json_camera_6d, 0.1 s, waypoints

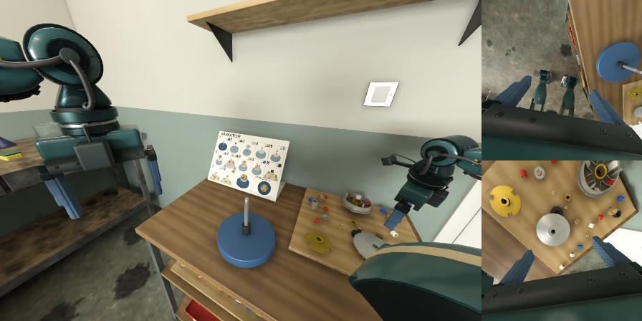R 453 152 460, 5 83 56, 82 -35 44, 110. L -214 65 285, 0 91 42, 87 -21 45, 110. Base. Head -30 25. Camera 512, 0 -91 -42
{"right": {"position": [0.453, 0.152, 0.460], "rotation": [-0.563, -0.439, 0.700, 0.825, -0.352, 0.442], "gripper": 0.110}, "left": {"position": [-0.214, 0.065, 0.285], "rotation": [-0.500, -0.365, 0.785, 0.866, -0.212, 0.453], "gripper": 0.110}, "base": [0.000, 0.000, 0.000], "head": [-0.524, 0.435]}

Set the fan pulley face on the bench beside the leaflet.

{"right": {"position": [0.453, 0.184, 0.466], "rotation": [-0.405, -0.489, 0.772, 0.914, -0.233, 0.332], "gripper": 0.110}, "left": {"position": [-0.214, 0.066, 0.286], "rotation": [-0.500, -0.365, 0.785, 0.866, -0.211, 0.454], "gripper": 0.110}, "base": [0.000, 0.000, 0.000], "head": [-0.523, 0.435]}
